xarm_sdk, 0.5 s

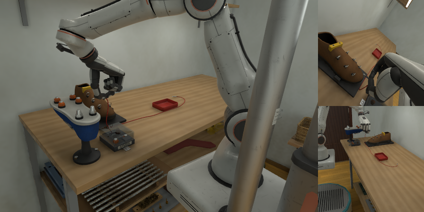R 544 230 131, -1 0 -100, 29 -96 0, 0, tips 25 57 154, 26 75 157, 10 64 92, -14 60 81, -31 59 74. Base. Camera -251 546 445, 75 -55 -37, -58 -82 4
arm.set_servo_cartesian([543.6, 229.9, 131.3, -180.0, 0.4, 16.6])
arm.set_gripper_position(0)
arm.move_thumb(24.6, 57.4, 154.2)
arm.move_index(26.4, 74.6, 156.8)
arm.move_middle(9.6, 63.7, 91.6)
arm.move_ring(-14.2, 60.1, 81.3)
arm.move_little(-30.8, 58.8, 74.0)
base.move(0.0, 0.0, 0.0)

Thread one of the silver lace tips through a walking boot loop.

arm.set_servo_cartesian([548.3, 225.8, 114.2, -180.0, 0.9, 17.7])
arm.move_thumb(24.8, 60.4, 153.0)
arm.move_index(27.1, 71.2, 154.9)
arm.move_middle(9.6, 63.2, 91.9)
arm.move_ring(-14.3, 60.2, 80.9)
arm.move_little(-30.5, 58.3, 74.4)
